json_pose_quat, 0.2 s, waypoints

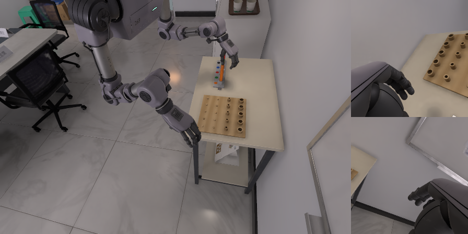R 380 -280 242, 0 0 -100, 100 0 0, 96, tips 15 -12 123, 26 105 124, 5 106 125, -16 106 122, -40 102 103. L 363 290 170, -2 0 -100, -97 24 1, 45, tips 14 -18 125, 23 -77 125, 5 -78 126, -11 -40 66, -27 -37 59. Base. Camera 606 -638 849, -37 52 -77, 87 48 -10
{"right": {"position": [0.380, -0.280, 0.242], "rotation": [0.001, 0.708, 0.707, -0.002], "gripper": 0.096, "thumb": [0.015, -0.012, 0.123], "index": [0.026, 0.105, 0.124], "middle": [0.005, 0.106, 0.125], "ring": [-0.016, 0.106, 0.122], "little": [-0.040, 0.102, 0.103]}, "left": {"position": [0.363, 0.290, 0.170], "rotation": [0.007, 0.615, -0.789, -0.004], "gripper": 0.045, "thumb": [0.014, -0.018, 0.125], "index": [0.023, -0.077, 0.125], "middle": [0.005, -0.078, 0.126], "ring": [-0.011, -0.040, 0.066], "little": [-0.027, -0.037, 0.059]}, "base": [0.000, 0.000, 0.000]}

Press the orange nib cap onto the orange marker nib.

{"left": {"position": [0.363, 0.295, 0.183], "rotation": [0.001, 0.615, -0.789, 0.002], "gripper": 0.044, "thumb": [0.013, -0.019, 0.126], "ring": [-0.012, -0.040, 0.065]}}
